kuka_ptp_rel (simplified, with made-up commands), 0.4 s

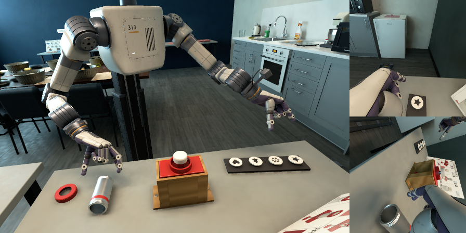R joints -39 23 24 129 53 -52 -75, 342 -359 80, 44 -31 -84, 58 82 0, 96, tips 15 -12 123, 24 106 124, 6 106 126, -10 40 66, -21 39 59. L joints 43 21 -49 87 -5 -90 127, 686 191 169, 58 -16 -80, -26 -97 0, 72, tips 15 12 123, 15 -106 124, 6 -43 74, -10 -40 66, -21 -39 60. Torso joints 742. Base. Camera 874 -459 509, -69 56 -46, 66 75 -6

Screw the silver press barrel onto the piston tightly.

R: PTP_REL {A1 2.91, A2 0.94, A3 -2.54, A4 -6.06, A5 0.68, A6 2.77, A7 -2.56}
R: GRIP(81.4)
R: SET_thumb({thumb_x 0.1, thumb_y 12.6, thumb_z 2.1})
R: SET_index({index_x 0.5, index_y -8.9, index_z 0.8})
R: SET_middle({middle_x 0.0, middle_y -9.3, middle_z 0.3})
L: PTP_REL {A1 -0.02, A2 0.04, A3 0.01, A4 0.08, A5 0.00, A6 -0.03, A7 0.01}
L: GRIP(71.4)
